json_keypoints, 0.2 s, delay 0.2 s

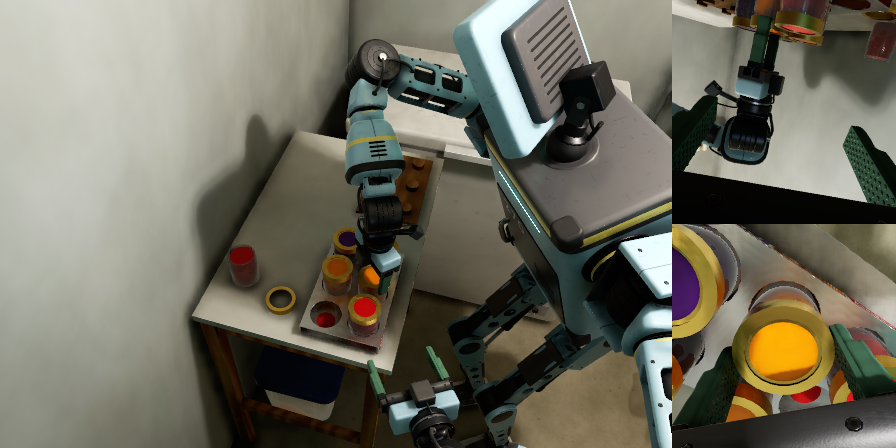R 413 -60 98, 1 -1 -100, -25 97 -2, 70. L 443 198 194, 2 -98 -20, 100 2 0, 100. Base. Camera 666 602 1054, -16 -65 -74, -97 23 1
{"right": {"points": [411.9, -58.4, 218.4, 424.8, -103.3, 99.1, 402.2, -16.6, 97.7]}, "left": {"points": [440.4, 316.0, 217.4, 502.8, 199.6, 193.9, 383.2, 197.0, 193.5]}, "base": [0.0, 0.0, 0.000]}

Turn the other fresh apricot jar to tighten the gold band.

{"right": {"points": [410.5, -58.3, 216.5, 421.8, -97.7, 97.2, 402.1, -22.2, 95.9]}, "left": {"points": [440.0, 316.0, 217.4, 502.4, 199.7, 194.0, 382.9, 197.1, 193.6]}}
